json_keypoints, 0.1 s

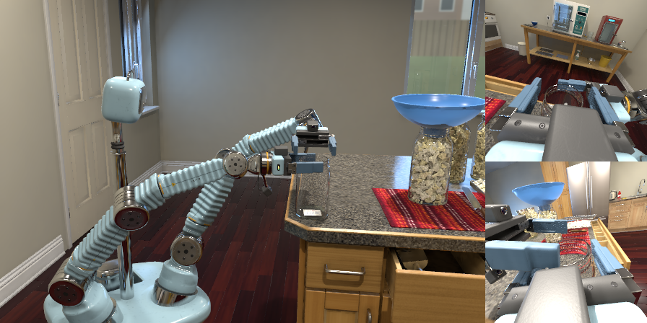R 525 358 1072, 56 83 0, 83 -56 0, 94. L 518 363 1108, 76 -63 -18, -64 -77 1, 94. Camera 1384 -526 1382, -78 58 -25, 59 81 0
{"right": {"points": [458.5, 258.6, 1071.4, 478.1, 389.9, 1071.6, 572.5, 326.7, 1072.0]}, "left": {"points": [427.7, 438.3, 1129.1, 482.1, 318.9, 1108.3, 554.9, 406.6, 1107.4]}}

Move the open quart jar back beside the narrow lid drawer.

{"right": {"points": [451.7, 247.2, 1071.7, 471.3, 378.5, 1071.8, 565.7, 315.3, 1072.2]}, "left": {"points": [427.8, 438.4, 1129.0, 482.2, 319.0, 1108.2, 555.0, 406.7, 1107.3]}}
